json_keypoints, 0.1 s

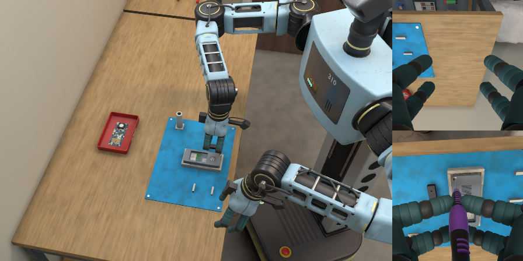R 411 -37 81, 4 2 -100, 52 85 4, 3, tips 18 -10 107, 19 9 108, -19 5 109, -19 -5 109. L 479 233 178, 31 -17 -94, 49 87 0, 58, tips 19 37 131, 19 -36 131, -19 -37 131, -19 36 131. Base. Camera 707 680 1135, -19 -59 -79, -95 31 0
{"right": {"points": [406.1, -40.1, 201.2, 404.7, -47.0, 80.9, 416.6, -27.5, 81.8], "thumb": [18.2, -9.8, 107.1], "index": [18.6, 9.3, 107.5], "middle": [-18.6, 4.7, 109.1], "ring": [-18.6, -4.6, 109.3]}, "left": {"points": [442.0, 252.9, 290.1, 497.7, 266.5, 177.7, 459.7, 198.7, 177.5], "thumb": [18.6, 37.5, 131.4], "index": [18.6, -36.4, 131.0], "middle": [-18.6, -36.8, 131.1], "ring": [-18.6, 36.5, 131.1]}, "base": [0.0, 0.0, 0.000]}

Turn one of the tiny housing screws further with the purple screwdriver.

{"right": {"points": [406.6, -40.3, 201.6, 406.0, -46.0, 81.3, 416.4, -28.9, 82.1], "thumb": [17.8, -0.7, 100.5], "index": [26.1, -6.7, 91.6], "middle": [-18.6, -12.7, 91.8], "ring": [-18.6, 12.6, 91.9]}, "left": {"points": [442.0, 253.0, 289.9, 497.8, 266.8, 177.6, 459.7, 198.7, 177.4], "thumb": [18.5, 37.1, 131.6], "index": [18.6, -36.8, 131.1], "middle": [-18.6, -37.1, 131.1], "ring": [-18.6, 36.8, 131.1]}}
